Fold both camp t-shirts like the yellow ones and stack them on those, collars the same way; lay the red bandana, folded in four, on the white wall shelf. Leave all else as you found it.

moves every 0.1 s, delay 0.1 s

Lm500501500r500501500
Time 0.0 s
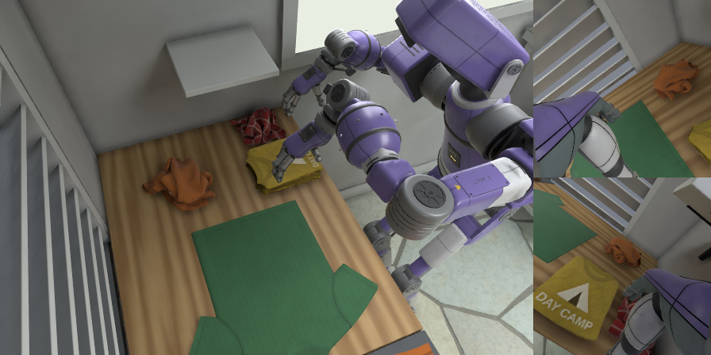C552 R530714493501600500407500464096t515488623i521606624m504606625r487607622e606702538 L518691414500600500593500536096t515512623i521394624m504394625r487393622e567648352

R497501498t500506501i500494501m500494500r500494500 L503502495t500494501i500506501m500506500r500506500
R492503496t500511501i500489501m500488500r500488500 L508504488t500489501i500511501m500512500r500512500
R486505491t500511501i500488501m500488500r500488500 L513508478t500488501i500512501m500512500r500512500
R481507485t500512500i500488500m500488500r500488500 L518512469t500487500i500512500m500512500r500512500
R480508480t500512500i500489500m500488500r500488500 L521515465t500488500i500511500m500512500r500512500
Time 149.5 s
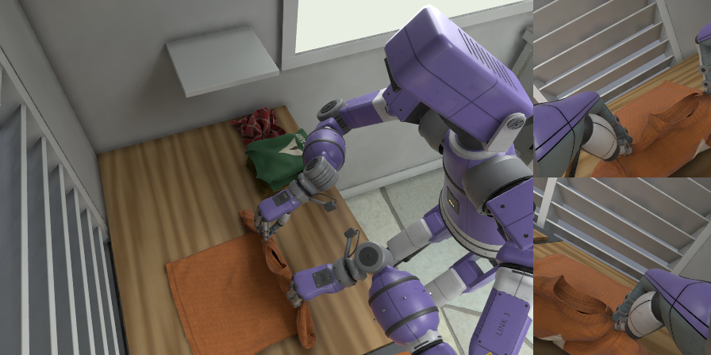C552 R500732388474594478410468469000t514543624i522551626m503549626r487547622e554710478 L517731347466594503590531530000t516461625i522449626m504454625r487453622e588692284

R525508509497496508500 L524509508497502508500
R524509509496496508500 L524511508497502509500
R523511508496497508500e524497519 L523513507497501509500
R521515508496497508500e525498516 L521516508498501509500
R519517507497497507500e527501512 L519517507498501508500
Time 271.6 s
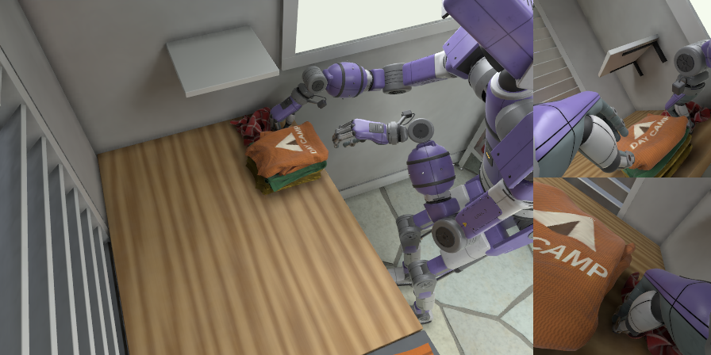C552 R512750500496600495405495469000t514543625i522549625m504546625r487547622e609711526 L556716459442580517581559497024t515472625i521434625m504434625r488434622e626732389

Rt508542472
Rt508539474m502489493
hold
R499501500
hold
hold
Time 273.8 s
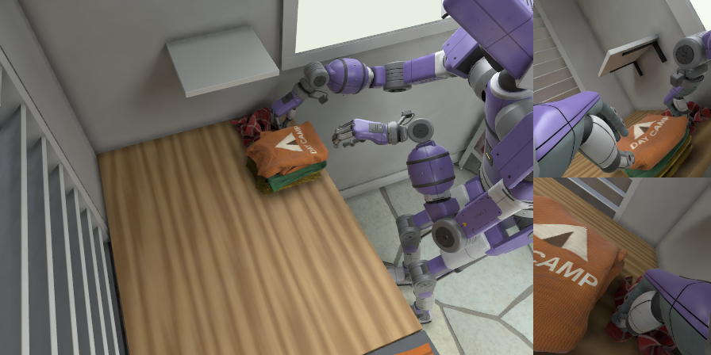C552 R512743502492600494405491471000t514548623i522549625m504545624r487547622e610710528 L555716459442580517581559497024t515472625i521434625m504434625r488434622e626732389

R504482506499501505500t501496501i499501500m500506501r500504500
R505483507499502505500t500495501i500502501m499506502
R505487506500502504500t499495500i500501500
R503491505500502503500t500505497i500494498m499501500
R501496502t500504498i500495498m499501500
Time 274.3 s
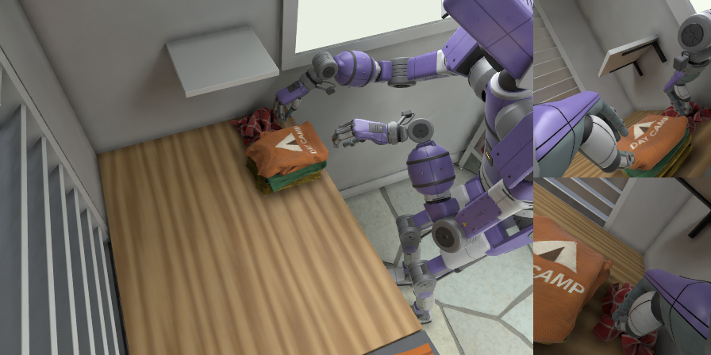C552 R515735505484599494405483474000t515545623i523552626m503548624r487551622e615709532 L555716459442580517581559497024t515472625i521434625m504434625r488434622e626732389

Rt500501499i500497499m499502501
R500500500
hold
Rt499500500m500502501
R499502499t500495501i500502501m499506502r500504500
R497505498501499498500t500485501i500512501m499514502r500508499
R496508497502499497500t500480501i501515501m500517501r500513500
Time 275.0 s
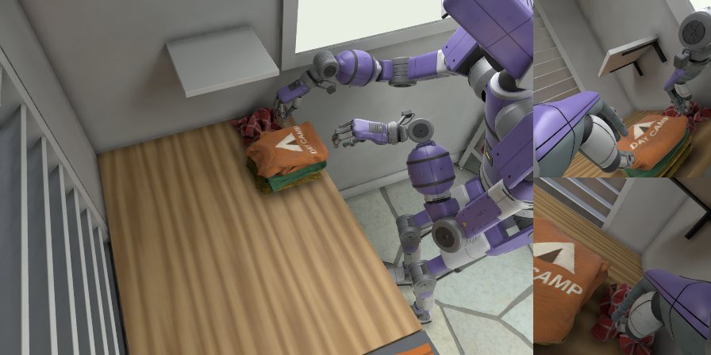C552 R514735505484599494405483474000t514544623i523552626m503550625r487552622e615709532 L555716459442580517581559497024t515472625i521434625m504434625r488434622e626732389

R495509496502499496500i500515500m500515500r501509499
R495511496502499495500i499509499m501508499r500510500
R494511496502499496500i498504499m501503499
R494513496502499496500
R494513496502498496500i499500500
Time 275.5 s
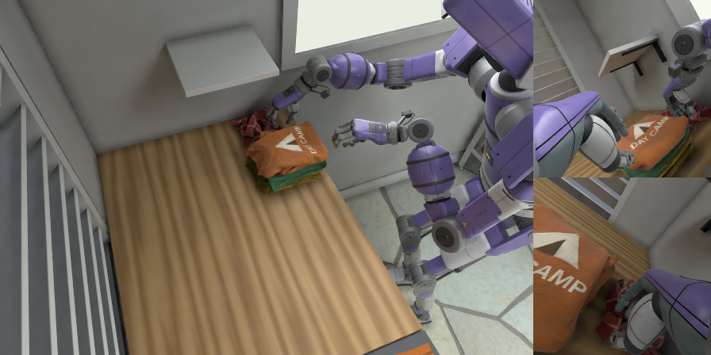C552 R512740503491600497404491472030t514524624i522570626m503569626r488568621e610709529 L555716459442580517581559497024t515472625i521434625m504434625r488434622e626732389

R495513497502498496500t501500501
R495513497501498497500t501501501i499499499m501500500
R496513498500499498500
R498513499
R499512499
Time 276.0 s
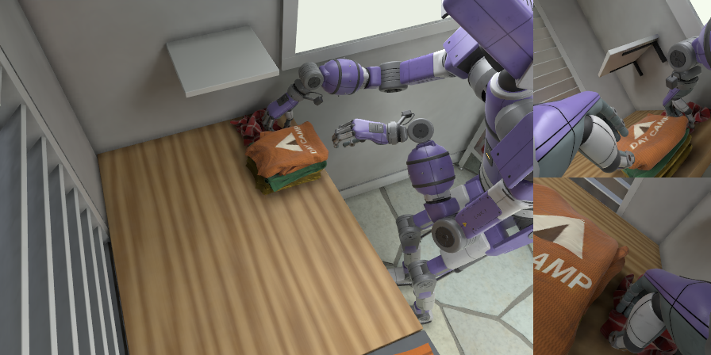C552 R509748502498600499405498469029t515525625i521569625m504569625r487569621e605709525 L555716459442580517581559497024t515472625i521434625m504434625r488434622e626732389

R500508500
R501505500
hold
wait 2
Rt500505500i500496500m500495500r500495500
hold
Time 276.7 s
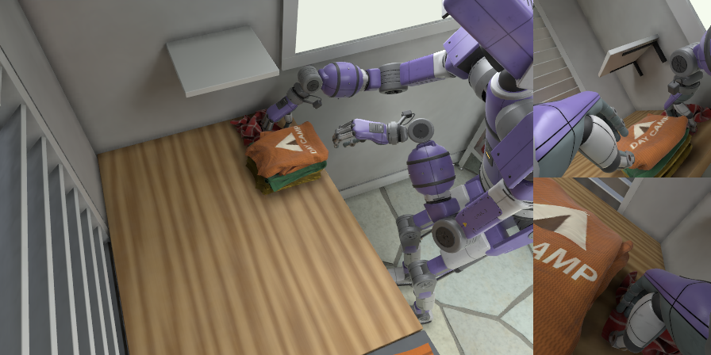C552 R509750501498600499405498469029t515525624i521569625m504569625r487569621e605710524 L556716459442580517581559497024t515472625i521434625m504434625r488434622e626732389

Rt500505500i500496500m500495500r500495500
Rt500506500i500496500m500495500r500495500
Ri500496500m500495500r500495500
Rt501506499i500496500m500495500r500495500
Rt501506499i500496500m500495500r500495500
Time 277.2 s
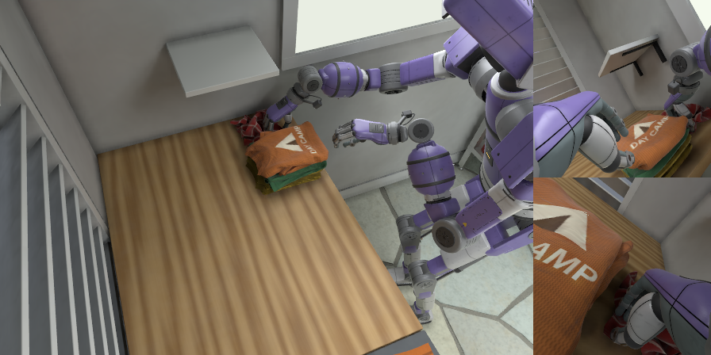C552 R509750501498600499405498469017t514530625i521562625m504562625r487561621e605710524 L556716459442580517581559497024t515472625i521434625m504434625r488434622e626732389

Rt500505500i500496500m500495500r500495500
Rt500504500i500496500m500495500r500495500
Rt500504500i500496500m500496500r500495500
Rt500506500i500496500m500495500r500495500
Ri500496500m500495500r500495500
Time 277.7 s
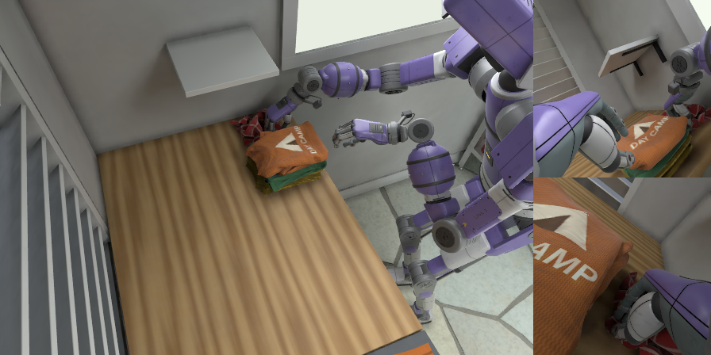C552 R509750501497600499405497469003t515536625i521555625m504554625r487552622e605710524 L556716459442580517581559497024t515472625i521434625m504434625r488434622e626732389

Rt500506500i500496500m500495500r500495500
Rt500502499i500495500m500497500
Ri500494499m500500499
Rt500506498i500496499m500498499
Rt502523492i499489495m501493497
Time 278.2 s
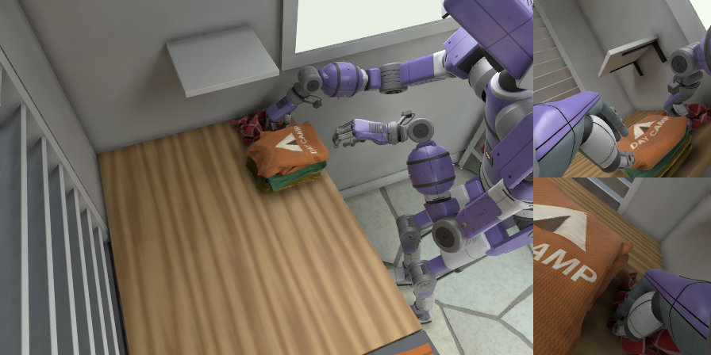C552 R509749501497600499405497469001t515536625i521552626m504552626r487547622e605710524 L556716459442580517581559497024t515472625i521434625m504434625r488434622e626732389

Rt504538482i498481490m501488495
Rt507548471i497474485m501485492
hold
hold
hold
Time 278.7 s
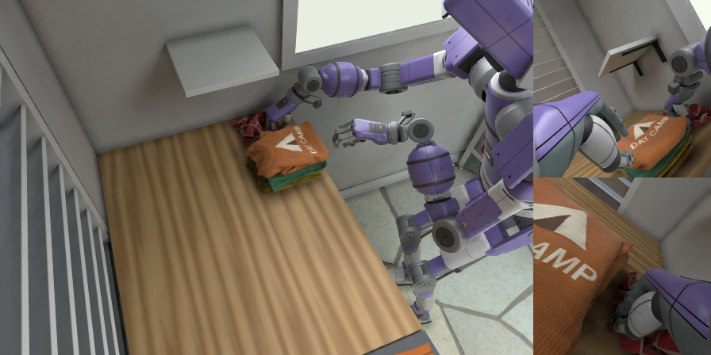C552 R509750501497600499405497469000t515542624i522554626m505550625r487547622e605710524 L556716459442580517581559497024t515472625i521434625m504434625r488434622e626732389

Rt507543473
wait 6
R502505500
hold
hold
hold
hold
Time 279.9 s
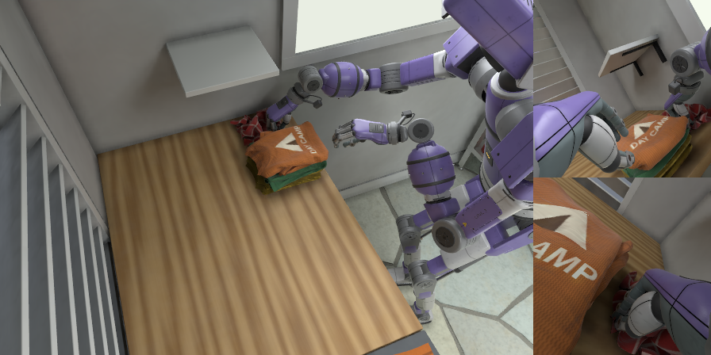C552 R509749501497600499405497469000t514544624i522554627m505550625r487547622e605710524 L556716459442580517581559497024t515472625i521434625m504434625r488434622e626732389

R501501500
R502497501500500500500
R503490502499501502500
R503484503499502504500
R504482503499502505500
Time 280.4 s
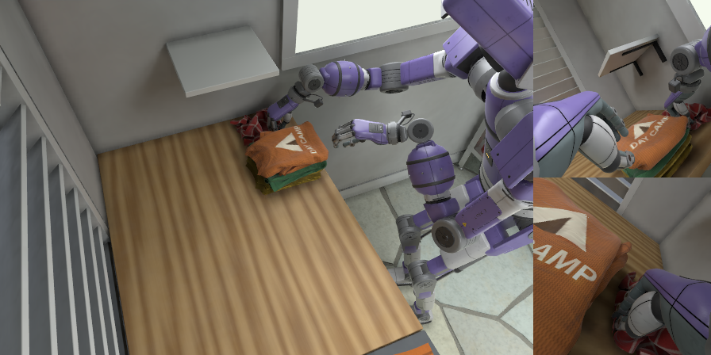C552 R510748502496600499405496469000t514544624i522553626m505550626r487547622e606710525 L555717459442580517581559497024t515472625i521434625m504434625r488434622e626732389

R504483504498502505500
R504482505498502505500
R505483506498502505500
R505487505499501505500
R503492503499501503500
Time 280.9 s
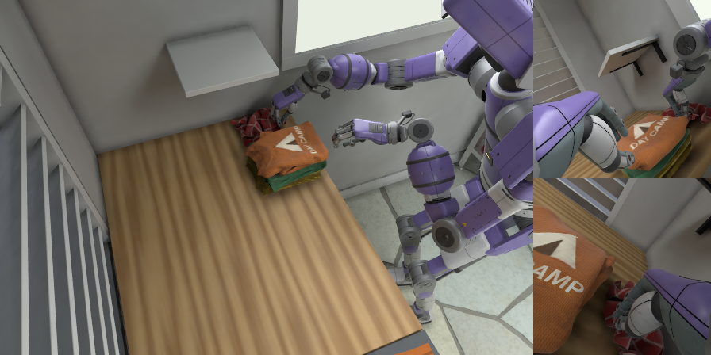C552 R512738504486599496405486473000t514544624i522553626m505551626r487547622e612709530 L555716459442580517581559497024t515472625i521434625m504434625r488434622e626732389

R501496502
R501499501500500501500
R500500500
hold
hold
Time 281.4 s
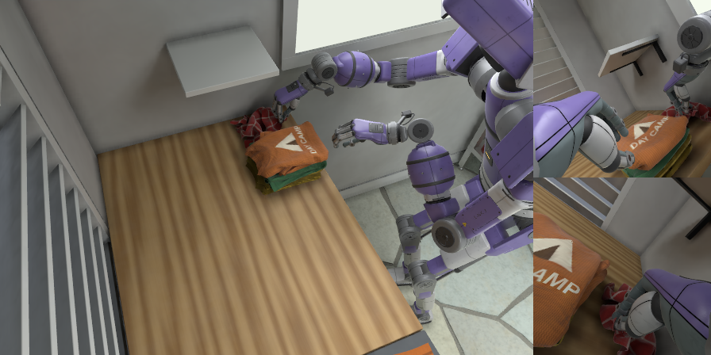C552 R512735505483598496405482474000t514544624i522553626m505551626r487547622e614709531 L555716459442580517581559497024t515472625i521434625m504434625r488434622e626732389

hold
hold
R503491503499501503500
R505479507498501506500
R507465510497501510500
R507456511496502514500
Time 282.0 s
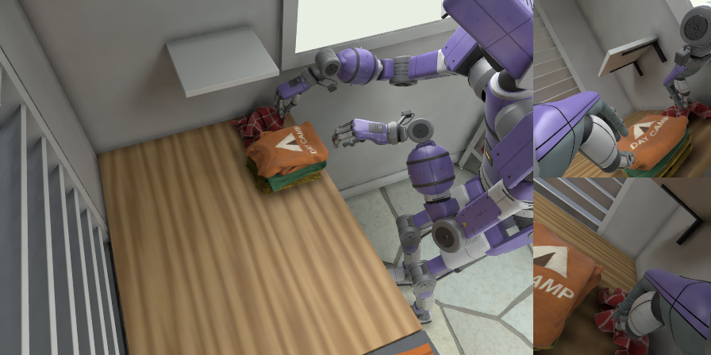C552 R514727507474596493407473476000t513544624i522553626m505551626r487547622e618708535 L555716459442580517581559497024t515472625i521434625m504434625r488434622e626732389

R507452510496502515500
R506451507496502514500
R504452505497502514500
R503451504497502514500e505500501
R503452503497502513500m501485491
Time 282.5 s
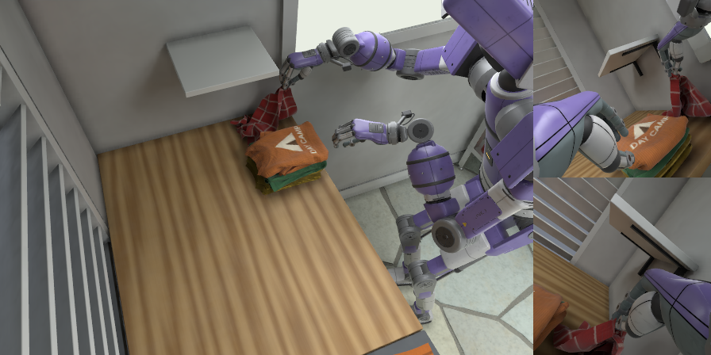C552 R516702511451586489416450481000t513544623i522553626m505551626r487547622e624706539 L555716459442580517581559497024t515472625i521434625m504434625r488434622e626732389

R503452502497502513500
R502452501497501513500i496472485
R501451501497500514500
R501451500497500514500
R502453499498500512500
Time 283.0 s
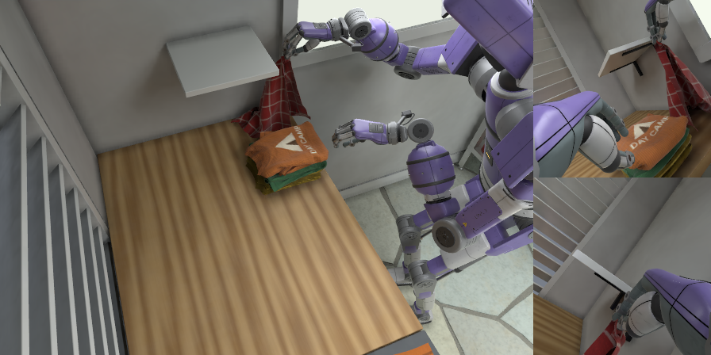C552 R516672512429569486432428487000t511545623i522551626m502551626r487547622e621704539 L555717459442580517581559497024t515472625i521434625m504434625r488434622e626732389

R502451499498500512500
R502452498497500512500
R502461498498500510500
R501475498499500507500t508530479i498482489
R500486499i498483490
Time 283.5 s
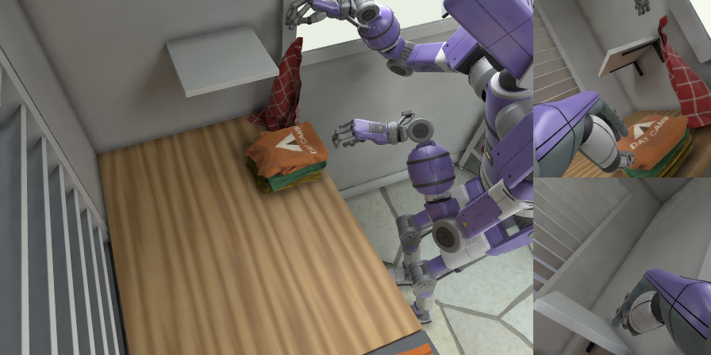C552 R517651511418555484446416489000t513556619i521543622m502551626r487547622e616701540 L555716459442580517581559497024t515472625i521434625m504434625r488434622e626732389

Rt508528481
Rt505512495i499493497m503492496r500502500
Rt505510495i499493497r500504500
Rt504506497i499495497m502493496r500504500
Rt504508497i499493496
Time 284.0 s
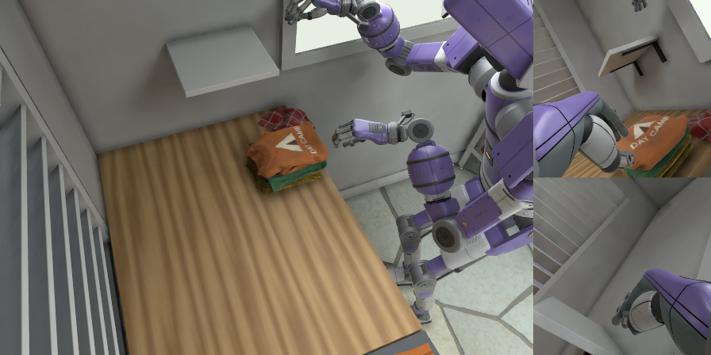C552 R517648511417553484448415489000t513556620i521545624m503552627r487550622e614700539 L555716459442580517581559497024t515472625i521434625m504434625r488434622e626732389

Rt504512494i499491494m501491495
Rt503510495i500493496
Rt502503499i501497499m502494497
Rt501498501i502500501m502495498
Rt499491503i500505502m501498499
